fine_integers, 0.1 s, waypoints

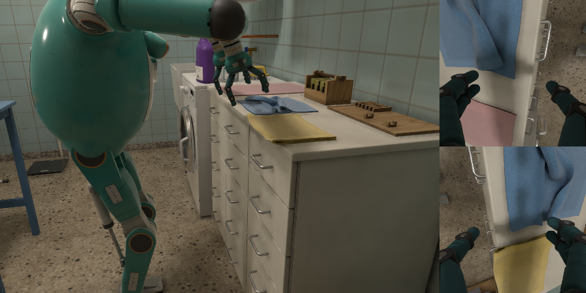R 455 -100 928, 35 0 -94, 94 1 35, 102, tips 0 -60 146, 12 59 147, -12 59 147. L 454 102 929, 34 0 -94, -94 0 -34, 101, tips 0 60 146, 12 -59 147, -12 -58 147. Base. Camera 129 -1150 1133, 20 92 -34, 98 -21 -1
45472,-10046,92842,20199,20350,3698,10154,0,-5969,14574,1151,5895,14664,-1152,5897,14664,45367,10222,92922,-20353,20271,-3513,10117,0,5976,14572,1152,-5853,14670,-1151,-5849,14669,0,0,0

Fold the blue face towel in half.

45308,-11699,89591,20203,20341,3717,10168,0,-5994,14568,1152,5932,14658,-1151,5934,14658,44778,7134,89736,-20350,20309,-3463,10164,0,5981,14553,1151,-5889,14664,-1152,-5886,14664,-1,68,2
